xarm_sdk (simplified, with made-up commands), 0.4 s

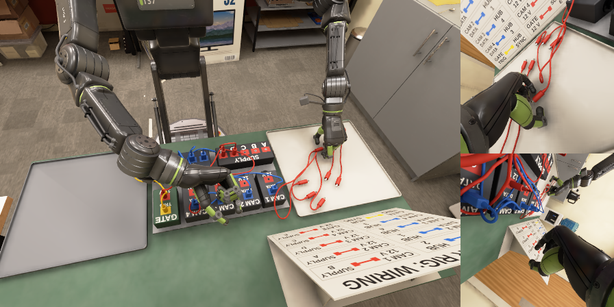R 699 79 166, 83 39 -40, -50 84 -20, 13, tips 15 27 124, 15 67 125, 6 43 74, -10 41 66, -22 39 59. L 478 466 0, 0 0 -100, -100 3 0, 21, tips 17 -21 106, 17 -71 107, 7 -44 67, -10 -42 60, -21 -41 55. Base. Camera 848 23 625, -54 16 -82, 21 98 5
right.set_servo_cartesian([699.4, 78.6, 165.9, -154.1, 63.3, -125.9])
right.set_gripper_position(117)
right.move_thumb(14.6, 26.9, 124.1)
right.move_index(15.0, 67.0, 125.3)
right.move_middle(6.0, 43.2, 74.4)
right.move_ring(-9.8, 40.5, 65.6)
right.move_little(-21.6, 38.7, 59.3)
left.set_servo_cartesian([477.6, 465.7, 0.0, -179.9, 0.2, -91.6])
left.set_gripper_position(187)
left.move_thumb(17.1, -21.4, 106.4)
left.move_index(16.8, -71.0, 107.4)
left.move_middle(6.7, -44.1, 67.4)
left.move_ring(-9.8, -41.7, 59.6)
left.move_little(-21.5, -40.8, 54.5)
base.move(0.0, 0.0, 0.0)

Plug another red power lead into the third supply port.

right.set_servo_cartesian([699.2, 78.3, 165.9, -154.1, 63.3, -125.9])
right.set_gripper_position(115)
right.move_thumb(14.8, 27.1, 124.1)
right.move_index(14.7, 66.7, 125.2)
right.move_middle(6.0, 43.2, 74.6)
right.move_ring(-9.9, 40.5, 65.5)
right.move_little(-21.4, 38.7, 59.3)
left.set_servo_cartesian([478.1, 466.1, 8.0, -179.9, 0.2, -91.6])
left.set_gripper_position(147)
left.move_thumb(17.0, -24.8, 106.3)
left.move_index(16.9, -69.3, 107.5)
left.move_middle(6.7, -43.4, 73.9)
left.move_ring(-9.8, -40.3, 64.8)
left.move_little(-21.2, -39.5, 58.7)
base.move(0.2, -0.1, 0.0)
